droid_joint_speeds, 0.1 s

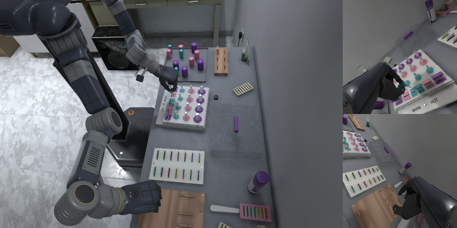R joints 61 60 15 54 26 -112 -83, 372 -632 246, 0 0 -100, 92 40 0, 17, tips 15 24 124, 15 69 126, 6 44 74, -10 40 66, -21 39 60. L joints -36 20 -31 94 -25 -92 59, 373 -113 128, 5 0 -100, -100 6 -5, 0, tips 15 -37 124, 16 -56 125, 7 -45 63, -10 -42 56, -22 -41 51. Torso joints 635. Base. Camera 529 -756 881, -15 55 -82, 99 9 -12

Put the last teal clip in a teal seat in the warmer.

[0.00, 0.00, 0.00, -0.01, 0.00, 0.00, 0.00, 0.82, 0.000, 0.000, 0.000, 0.000, 0.000, 0.000, 0.000, 0.000, 0.000, 0.000, 0.000, 0.000, 0.000, 0.000, 0.000, 0.00, -0.07, -0.01, -0.09, -0.04, 0.13, 0.07, 1.00, 0.000, 0.000, 0.000, 0.000, 0.000, 0.000, 0.000, 0.000, 0.000, 0.000, 0.000, 0.000, 0.000, 0.000, 0.000, 0.000, 0.000, 0.000, 0.00]
